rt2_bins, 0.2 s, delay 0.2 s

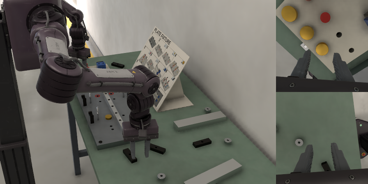R 298 -411 167, 0 0 -100, -99 17 0, 34. L 261 433 84, 0 0 -100, 70 -71 -1, 42. Base. Camera -20 -1312 963, 28 82 -50, 95 -33 0

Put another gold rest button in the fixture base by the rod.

0 128 128 128 128 128 128 177 128 128 122 128 128 128 157 128 128 128
